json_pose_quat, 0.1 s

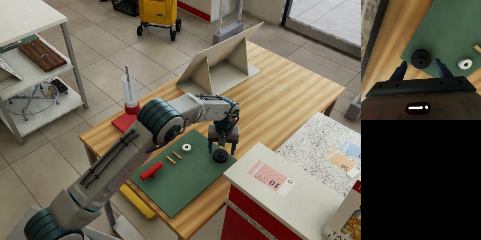R 643 -281 52, 1 -1 -100, -25 97 -1, 74. Camera -179 -423 1044, 66 25 -71, 36 -93 0
{"arm": {"position": [0.643, -0.281, 0.052], "rotation": [0.002, -0.126, 0.992, -0.005], "gripper": 0.074}}

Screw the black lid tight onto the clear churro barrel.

{"arm": {"position": [0.643, -0.281, 0.042], "rotation": [0.001, -0.125, 0.992, -0.003]}}
